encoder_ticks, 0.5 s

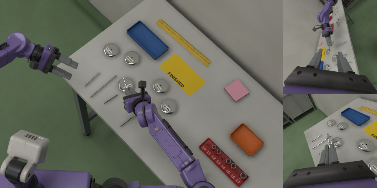R joints 121 94 60 133 61 49 15, 505 -274 974, 71 35 -61, 36 -92 -12, 4. L joints 126 17 46 76 48 -75 40, 527 -60 1089, -26 -89 -37, -37 44 -81, 49. Torso joints 683. Camera -253 -291 2643, 41 -2 -91, 4 -100 4
3430,3122,2730,3564,2743,2603,2221,4,3478,2243,2567,2915,2590,1198,2508,49,683

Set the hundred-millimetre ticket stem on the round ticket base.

3457,3149,2704,3470,3223,2572,1599,0,3437,2177,2604,2899,2546,1281,2310,40,683
